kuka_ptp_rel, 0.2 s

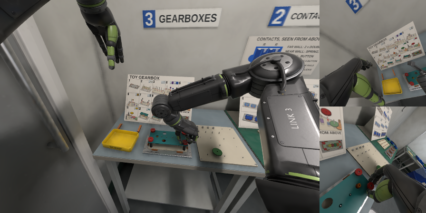R joints 132 38 -135 113 105 -102 163, 390 -298 61, -2 -2 -100, -27 -96 3, 19, tips 16 29 124, 24 63 126, 6 63 125, -10 40 66, -21 39 60. L joints 128 -8 -71 38 86 -95 30, 516 -80 388, -1 0 -100, -94 33 1, 96, tips 15 12 123, 21 -106 124, 4 -106 125, -13 -107 122, -28 -104 102. Torso joints 259. Base. Camera 104 -40 446, 79 -37 -50, -42 -91 0

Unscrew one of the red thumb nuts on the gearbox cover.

R: PTP_REL {A1 2.73, A2 4.36, A3 0.12, A4 8.69, A5 -11.06, A6 3.89, A7 -14.07}
R: GRIP(1.5)
R: SET_thumb({thumb_x 1.3, thumb_y 11.1, thumb_z -4.6})
R: SET_index({index_x -1.4, index_y -6.7, index_z -2.4})
R: SET_middle({middle_x 0.0, middle_y -6.5, middle_z -2.7})
R: SET_ring({ring_x 0.0, ring_y 0.0, ring_z -1.4})
R: SET_little({little_x 0.0, little_y 0.0, little_z -1.1})
L: PTP_REL {A1 0.02, A2 -0.11, A3 -0.01, A4 -0.13, A5 -0.01, A6 0.01, A7 -0.04}
